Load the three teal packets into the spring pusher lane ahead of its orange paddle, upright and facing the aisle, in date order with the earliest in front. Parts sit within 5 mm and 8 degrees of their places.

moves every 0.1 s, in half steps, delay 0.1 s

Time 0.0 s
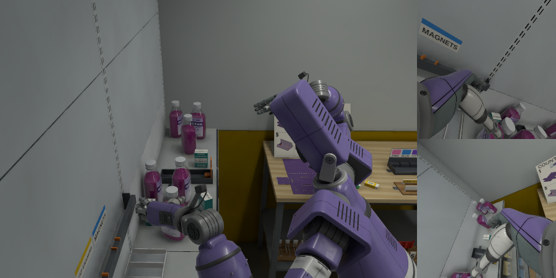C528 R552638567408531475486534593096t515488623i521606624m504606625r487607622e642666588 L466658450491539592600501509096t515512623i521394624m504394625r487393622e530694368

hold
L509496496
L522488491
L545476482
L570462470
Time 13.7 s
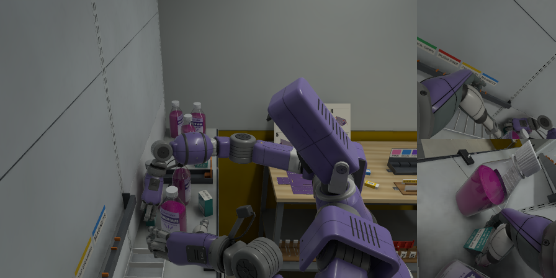C528 R447705497469592522498523403057t515510625i524582625m506581626r490540566e530659525 L482635396477539589597501525096t515512623i521394624m504394625r487393622e544680326

Rt500503500i500499500m500500499r500500499
Rt500508500i499497500m500498499r500500497
Rt501513499i499494500m500495499
R500498500t501511499r500500497
R500494500t501511499i500492499m500493499r500500497
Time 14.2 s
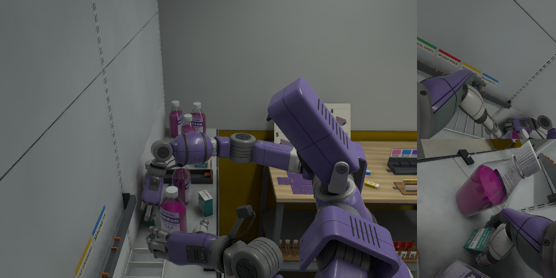C528 R447705497469592522498523403056t515511625i524582626m506581625r490540564e530659525 L482635396477539589597501525096t515512623i521394624m504394625r487393622e544680326

R500486500
R500474500r500500497
R502466499r500501497
R502464499
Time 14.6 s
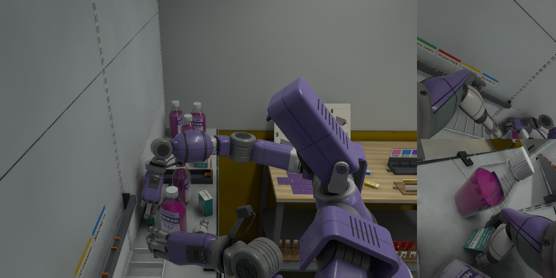C528 R447702497469592522498523403054t515511624i524581625m506580625r490540561e530658525 L482635396477539589597501525096t515512623i521394624m504394625r487393622e544680326

R502470499r500501497
R500482500
R500490500
Rr500501499
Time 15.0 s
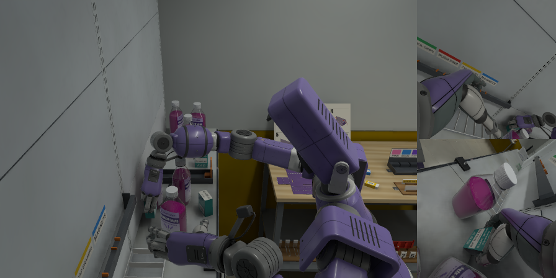C528 R447696497469592522498523403054t515511624i524581625m506580625r490542557e530655524 L482635396477539589597501525096t515512623i521394624m504394625r487393622e544680326

hold
hold
R501484497
R503464495500502500500
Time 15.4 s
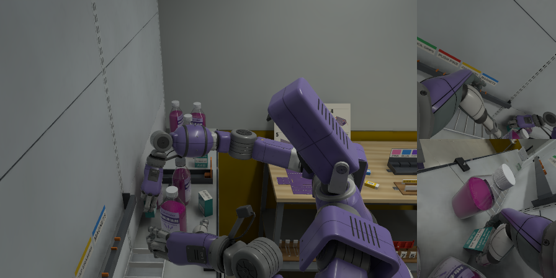C528 R447696497469592522498523403054t515511624i524581625m506580625r490543556e530655524 L482635396477539589597501525096t515512623i521394624m504394625r487393622e544680326

R510442493503506501500e504464505
R517430493503510501500e510456512
R524420495503514501500e515454516
R533418498504516501500e521456521
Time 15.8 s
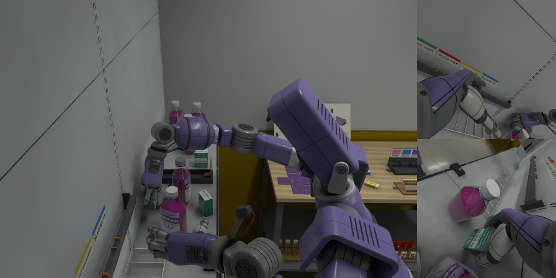C528 R449685496469592525494524403054t515511624i524581625m506580625r490543556e531648525 L482635396477539589597501525096t515512623i521394624m504394625r487393622e544680326

R542422506504518501500e528460529
R552428511502518499500e534464536
R562444523501518497500e541470544
R571456534501516496500e549474552
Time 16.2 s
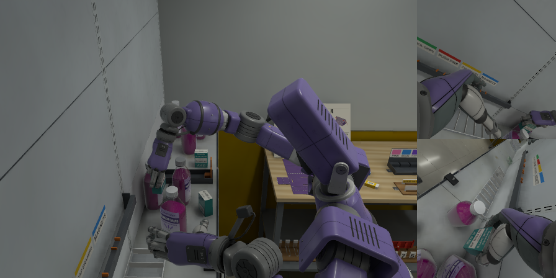C528 R458668497472591531481527405054t515511624i524581625m506580625r490543556e537640531 L482635396477539589597501525096t515512623i521394624m504394625r487393622e544680326

R578476543498514494500
R577490547498510494500
R577504554498508494500
R574512557496504495500
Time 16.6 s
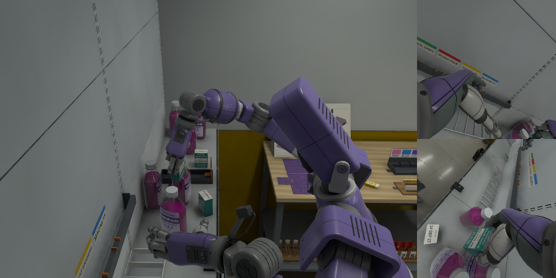C528 R475662505478591534472527408054t515511624i524581625m506580625r490543556e549637544 L482635396477539589597501525096t515512623i521394624m504394625r487393622e544680327

R574522563496502495500
R573530567497500497500
R571538574497496499500e582530550
R569546581496492499500e591534545
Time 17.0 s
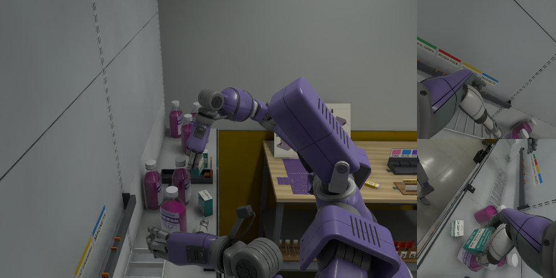C528 R491666519480593532471526408054t515511624i524581625m506580625r490543556e564643556 L482635396477539589597501525096t515512623i521394624m504394625r487393622e544680327

R565552587496488501500e589540537
R557558589497486503500e586536528
R549566590497482503500
R543566591497480505500
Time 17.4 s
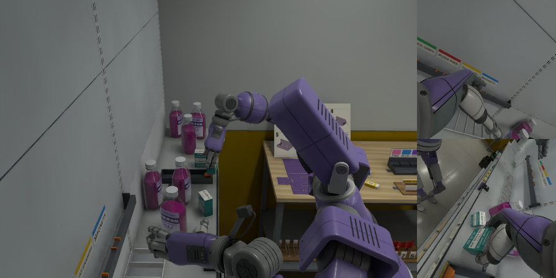C528 R504678537477593528478523405054t515511624i524581625m506580625r490543556e583651564 L482635396477539589597501525096t515512623i521394624m504394625r487393622e544680326

R534568590500480506500
R525560580500480506500
R510550566500482506500
R495536545499486504500
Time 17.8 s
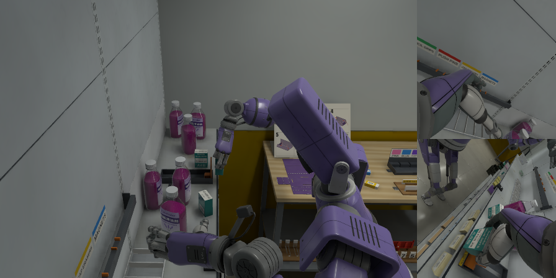C528 R512691555469592522492521403054t515511624i524581625m506580625r490543556e596656566 L482635396477539589597501525096t515512623i521394624m504394625r487393622e544680327

R474518523
R459506509
R453500502
R452500500
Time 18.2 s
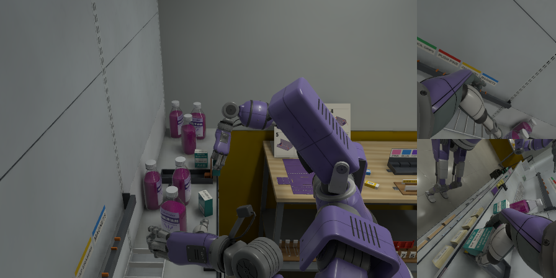C528 R507696561466592520498520402054t515511624i524581625m506580625r490543556e591658566 L482635396477539589597501525096t515512623i521394624m504394625r487393622e544680326

R460500500e460492493
R468500499
R484498501
R494500500
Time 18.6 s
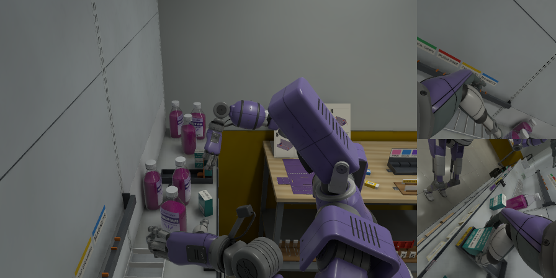C528 R499696562466592520498520402054t516511624i524581625m506580625r490543556e583657565 L482635396477539589597501525096t515512623i521394624m504394625r487393622e544680327

hold
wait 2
R497502497
R496504495
R497508497498500501500
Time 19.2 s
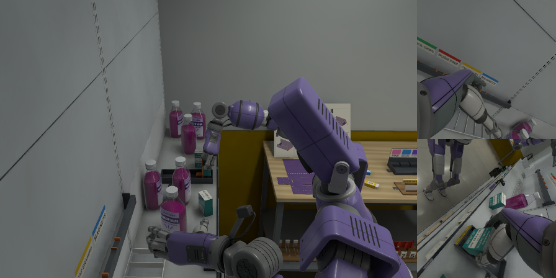C528 R498696561466592520497520402054t516511624i524581625m506580625r490543556e582657565 L482635396477539589597501525096t515512623i521394624m504394625r487393622e544680327

R497510499
R498512501
R498512501
R500512500
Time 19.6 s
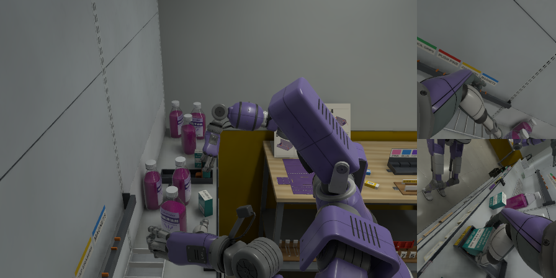C528 R498698561465592519497519402054t516511624i524581625m506580625r490543556e582657565 L482635396477539589597501525096t515512623i521394624m504394625r487393622e544680327

R500512500
R500512500
R500512500
R501512502
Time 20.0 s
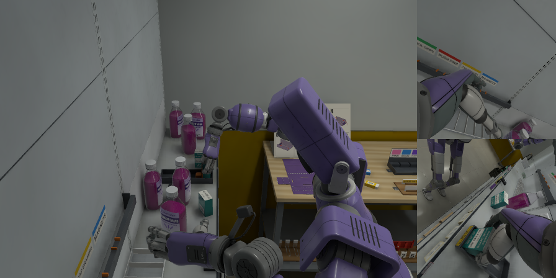C528 R498701561466592519497520402054t516511624i524581625m506580625r490543556e582658565 L482635396477539589597501525096t515512623i521394624m504394625r487393622e544680327

R501510502
R503512501
R501514502
R501510502
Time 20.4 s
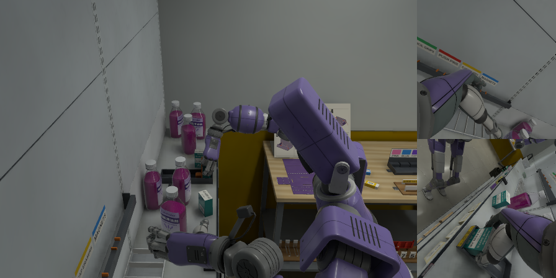C528 R498703561465592519497520402054t516511624i524581625m506580625r490543556e583659565 L482635396477539589597501525096t515512623i521394624m504394625r487393622e544680327

hold
R500502500
hold
Rt500510500i499495500m500496500
R500502500t500504500i500498500m500498500
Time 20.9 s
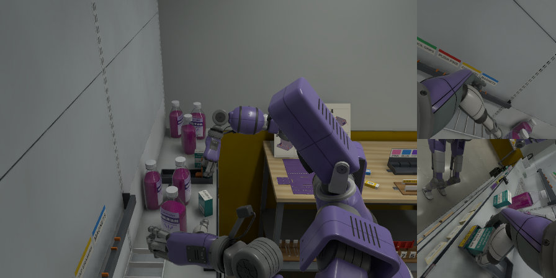C528 R498704561465592519497520402054t515511624i524581625m506580625r490543556e583659565 L482635396477539589597501525096t515512623i521394624m504394625r487393622e544680327

R503502501t500499500i500501500m500501500
R504502501
Rt500498500i500502500m500502500
R502498499t500498500i500502500m500502500
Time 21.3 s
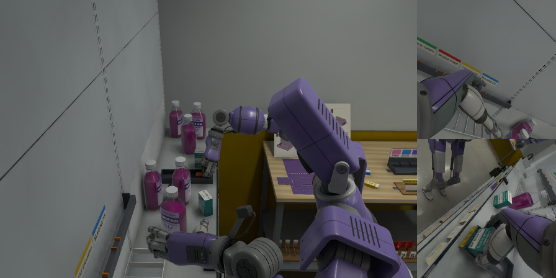C528 R499704561465592519497520402057t515509624i524582625m506581625r490543556e584659565 L482635396477539589597501525096t515512623i521394624m504394625r487393622e544680327

R502492499t500496500i500505500m500505500
R504468501t500491500i500510500m500511500r500498505
R508444500i500510500m500511500
R512436492500498500500i500506500r500498509
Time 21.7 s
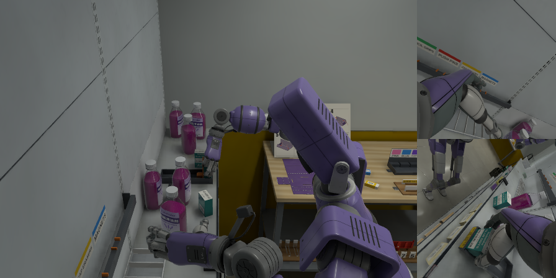C528 R500701561465592519497520402067t515505624i524588625m506587625r490542557e585659565 L482635396477539589597501525096t515512623i521394624m504394625r487393622e544680327

R511442482499496503500
R508456458495488506500
R504478432492480507500e504494501
R501496408488474510500e504498501
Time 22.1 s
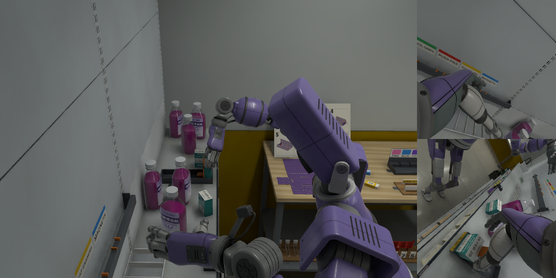C528 R502689556462591517501518402080t515499624i524594625m506594625r490540566e586656565 L482635396477539589597501525096t515512623i521394624m504394625r487393622e544680327

R498508392485470513500e498506501
R496516386483466512500e491512499
R496516386483466512500
R497512394482468510500
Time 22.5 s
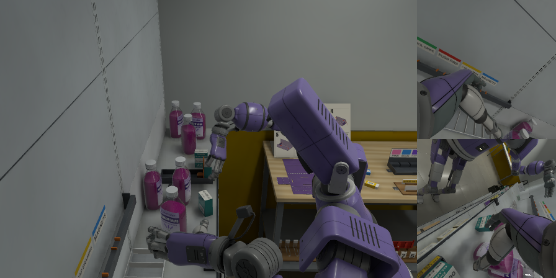C528 R501690534454589499521510403080t515499624i524594625m506594625r490540566e586657565 L482635396477539589597501525096t515512623i521394624m504394625r487393622e544680326

R498514411485474507500
R497510436489482505500
R498506461493488504500
R498502482494494502500
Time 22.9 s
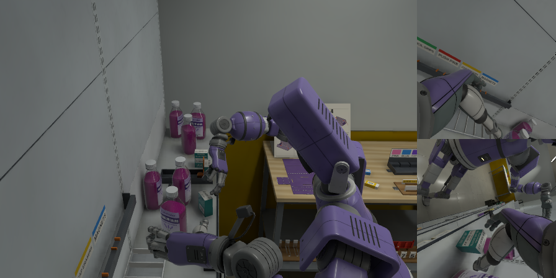C528 R500692514450585481539502408080t515499624i524594625m506594625r490540566e580660564 L482635396477539589597501525096t515512623i521394624m504394625r487393622e544680327

hold
hold
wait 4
R501500502
hold
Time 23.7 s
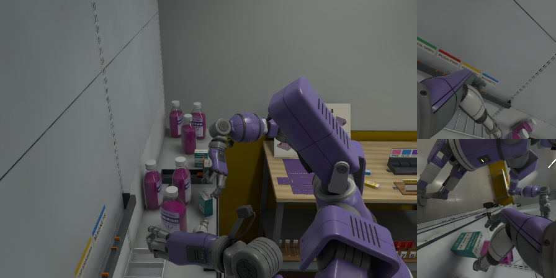C528 R500692511450584477542500409080t515499624i524594625m506594625r490540566e580661564 L482635396477539589597501525096t515512623i521394624m504394625r487393622e544680327

hold
R495516497t500502500i500498500m500498500
R492532496t500508500i500493500m500493500e496504499
R487548493t500512500i500488500m500488500e489508497
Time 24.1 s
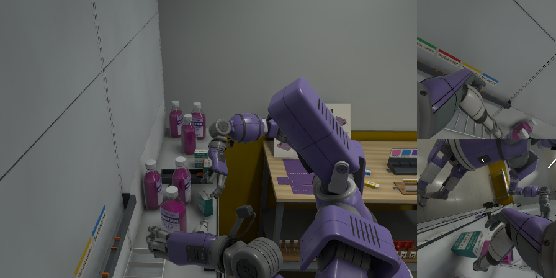C528 R500693511450584477542500409079t515499624i524594625m506594625r490540566e579661564 L482635396477539589597501525096t515512623i521394624m504394625r487393622e544680327

R487552493t500512500i500488500m500488500
R489546493t500511500i500488500m500488500
R492532496t500501500i500499500m500499500
R495518497t500505500i499499500m500499500r500500499
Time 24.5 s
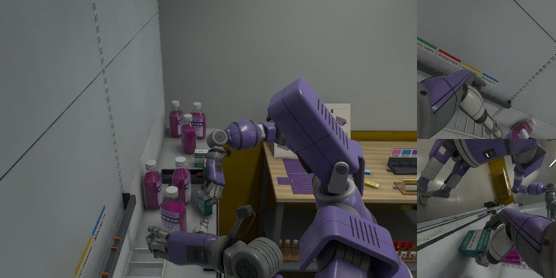C528 R497704510450584477542500409055t515511624i524581626m506581625r490540566e577664563 L482635396477539589597501525096t515512623i521394624m504394625r487393622e544680326

R496510499t501511499i499498500m500498499r500500497
Rt501512499i499496500m500496499
Rt501512499i500493499m500493499r500500497
R503496501i500492499r500500497
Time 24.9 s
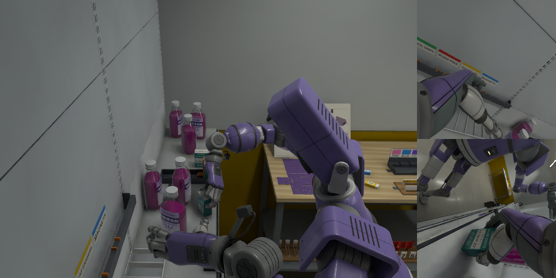C528 R497706510450584477542500409054t515513624i523581626m506582625r490540564e577664563 L482635396477539589597501525096t515512623i521394624m504394625r487393622e544680326

R505486503
R508472504t501512499r500500497
R509464503
R508466504i499494500r500501497
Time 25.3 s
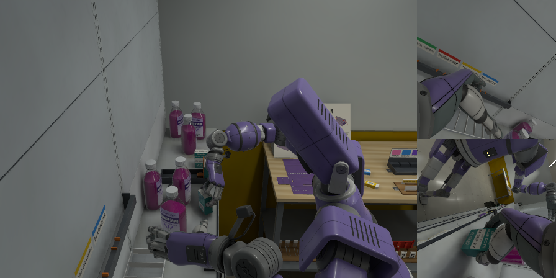C528 R498703510450584477542500409053t515512624i524580625m506581625r490540560e578664563 L482635396477539589597501525096t515512623i521394624m504394625r487393622e544680326

R505474503
R505482503
R503488501r500501498
hold
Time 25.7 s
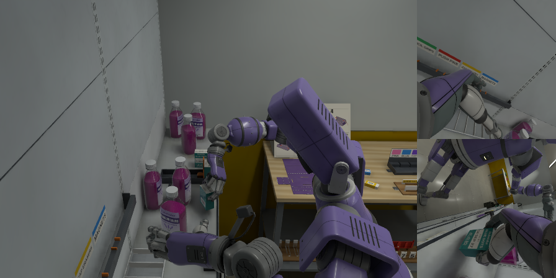C528 R499697511450584478542500409053t515512624i523580626m506581625r490541558e579662564 L482635396477539589597501525096t515512623i521394624m504394625r487393622e544680326

hold
hold
R506498513502504499500
R512494532501512497500
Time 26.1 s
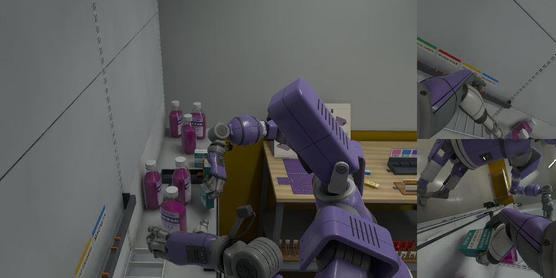C528 R499697511450584477542500409053t515512624i523580626m506580625r490542556e579662564 L482635396477539589597501525096t515512623i521394624m504394625r487393622e544680326

R522488556501522496500
R529486579501532496500e564484512
R534488596501536496500
R536492604501534496500
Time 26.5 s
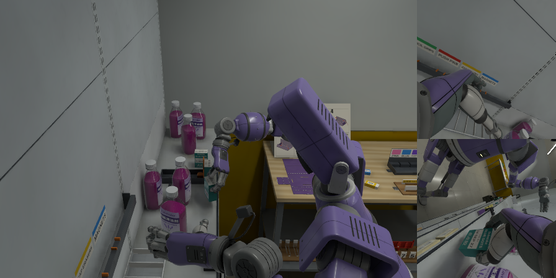C528 R503695523450585486527500404053t515512624i523580626m506580625r490542556e588660566 L482635396477539589597501525096t515512623i521394624m504394625r487393622e544680327

R535498606499530498500
R533500607501526502500
R529504602501520504500
R518506586501514504500
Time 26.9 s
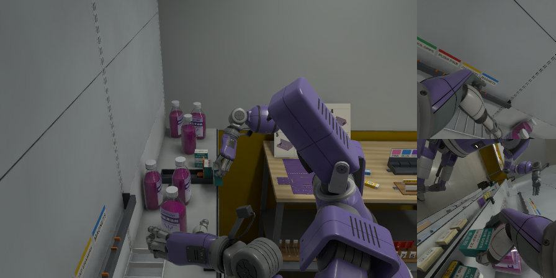C528 R511694546448586498504500400053t515512624i523580626m506580625r490542556e603659566 L482635396477539589597501525096t515512623i521394624m504394625r487393622e544680327

R501506563501510504500
R483506541
R469502520
R457500509
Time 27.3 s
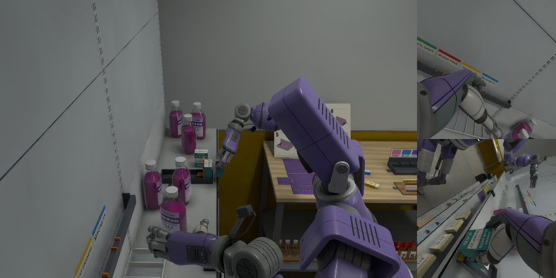C528 R512695561446584502497500400053t515512624i523580626m506580625r490542556e605659566 L482635396477539589597501525096t515512623i521394624m504394625r487393622e544680327

R454500502
R454500500
R460500500501502502500e462498499
R471500501e475494499
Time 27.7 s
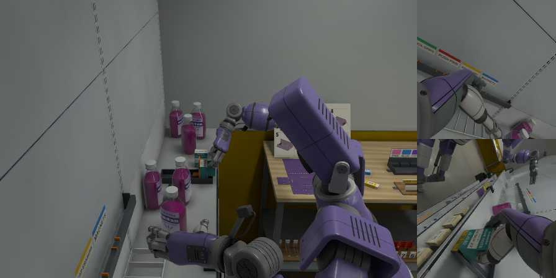C528 R502695562446584502497500400053t516512624i524580626m507580625r490542556e595660566 L483635396477539589597501525096t515512623i521394624m504394625r487393622e544680327

R484500501
R494500500500500500500
hold
hold
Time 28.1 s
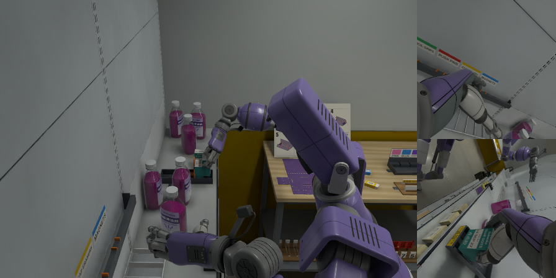C528 R498695562446584502496500400053t516512624i524580626m507580625r490542556e591660566 L483635396477539589597501525096t515512623i521394624m504394625r487393622e544680326

hold
R499502496
R499504496500498500500
R499508496
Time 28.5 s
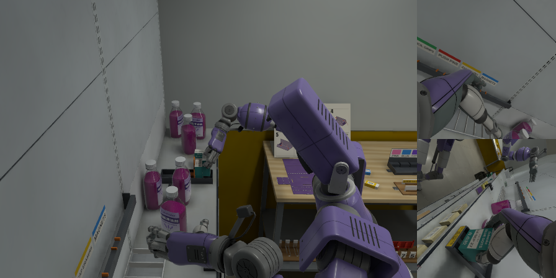C528 R498695561446584502497500400053t516512624i524580626m507580625r490542556e591660566 L482635396477539589597501525096t515512623i521394624m504394625r487393622e544680326

R499510498
R500512500
R500514500
R498514501
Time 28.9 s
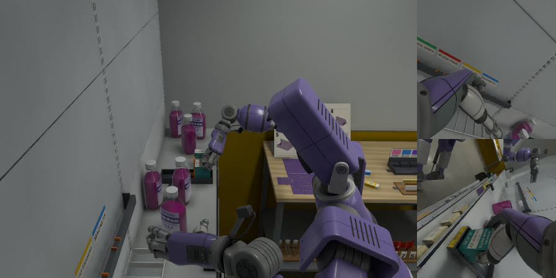C528 R499697561446584501498500400053t516512624i524580626m507580625r490542556e591660566 L482635396477539589597501525096t515512623i521394624m504394625r487393622e544680326

R498512501
R500510500
R500512500
R500512500
